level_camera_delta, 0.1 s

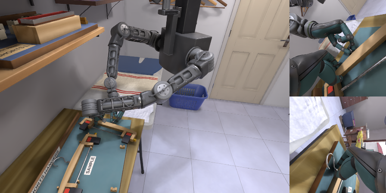R -159 661 708, -37 75 -55, 92 19 -35, 0, tips 14 35 124, 16 57 125, 6 44 66, -10 42 60. L -250 659 697, -30 95 9, -29 0 -96, 20, tips 15 -30 124, 22 -65 125, 4 -65 125, -13 -60 121. Base. Camera 1500, 2 56 83, 100 -4 0

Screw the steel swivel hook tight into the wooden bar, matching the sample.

R499500500500500500499t501506498i500495498m500500500r500500500 L500501500500500500485t503471488i499517494m500511496r500500501 B500500500
